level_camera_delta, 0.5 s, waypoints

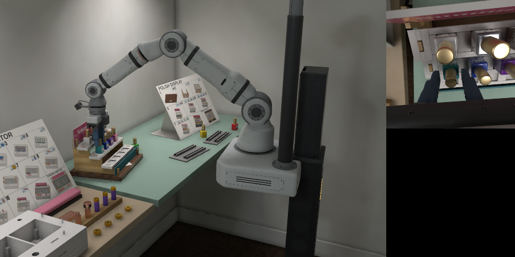R -386 662 1840, 0 100 0, 24 0 97, 34. Camera 807, 0 31 95, 100 -1 0

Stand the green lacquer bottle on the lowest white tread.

R505450526500485500500
